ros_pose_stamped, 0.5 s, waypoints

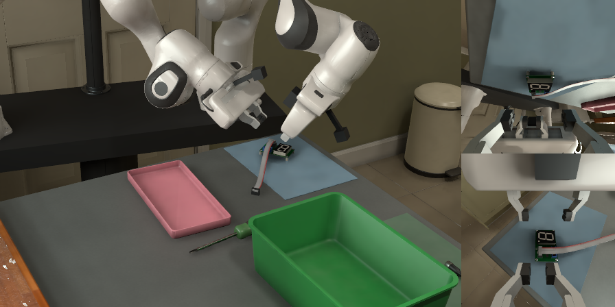R 511 258 69, 57 60 -56, 73 -69 0, 19. L 582 313 73, -34 -36 -87, 72 -69 0, 60. Camera 1922 -332 799, -83 31 -47, 33 94 3
right_pose: {position: {x: 0.5113, y: 0.2577, z: 0.0692}, orientation: {x: -0.811, y: -0.349, z: -0.431, w: 0.185}}
right_gripper: {position: 0.0187}
left_pose: {position: {x: 0.5824, y: 0.3129, z: 0.0726}, orientation: {x: 0.888, y: 0.380, z: -0.237, w: 0.101}}
left_gripper: {position: 0.0600}

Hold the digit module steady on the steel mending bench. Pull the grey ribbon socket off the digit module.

right_pose: {position: {x: 0.5149, y: 0.2572, z: 0.0674}, orientation: {x: -0.812, y: -0.349, z: -0.431, w: 0.185}}
left_pose: {position: {x: 0.5772, y: 0.3045, z: 0.0278}, orientation: {x: 0.888, y: 0.380, z: -0.238, w: 0.101}}
